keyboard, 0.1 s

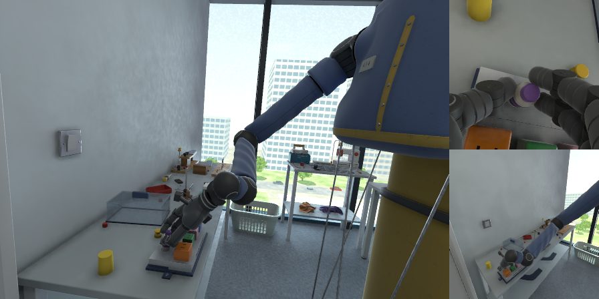R -153 378 622, -65 73 21, 1 -26 96, 14, tips 0 -19 177, 15 14 177, -15 21 179. Base. Camera 464, 1 15 99, 100 -7 0

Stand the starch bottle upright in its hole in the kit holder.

> a2 f2 s1 i1 l2 x14 thumb 0 -1 0 middle 0 1 0
